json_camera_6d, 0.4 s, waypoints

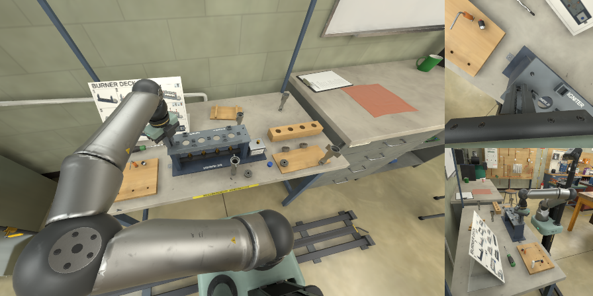R -206 -15 596, 0 60 80, 55 -67 51, 7. Base. Camera 635, 0 -60 -80
{"arm": {"position": [-0.206, -0.015, 0.596], "rotation": [-0.836, -0.439, 0.329, 0.549, -0.666, 0.506], "gripper": 0.007}, "base": [0.000, 0.000, 0.000]}

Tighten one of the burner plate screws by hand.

{"arm": {"position": [-0.206, -0.014, 0.596], "rotation": [-0.838, -0.437, 0.327, 0.546, -0.667, 0.508], "gripper": 0.017}, "base": [0.000, 0.000, 0.000]}
